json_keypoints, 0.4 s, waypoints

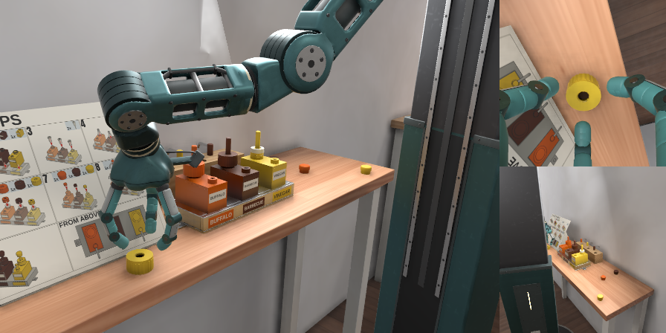R 524 -86 57, -1 0 -100, 50 86 0, 55, tips 0 -36 152, 31 18 152, -31 18 152. Base. Camera 717 587 397, -47 -83 -30, -88 48 4
{"arm": {"points": [525.8, -86.4, 177.3, 505.6, -118.3, 57.4, 543.3, -53.8, 57.2], "thumb": [0.0, -35.5, 152.5], "index": [31.2, 18.0, 152.1], "middle": [-30.6, 17.7, 152.2]}, "base": [0.0, 0.0, 0.000]}

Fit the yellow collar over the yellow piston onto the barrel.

{"arm": {"points": [521.0, -86.7, 179.5, 501.4, -118.6, 59.5, 539.2, -54.0, 59.5], "thumb": [0.0, -35.3, 152.5], "index": [30.6, 17.6, 152.0], "middle": [-31.1, 17.9, 152.1]}, "base": [12.5, 0.0, 0.001]}
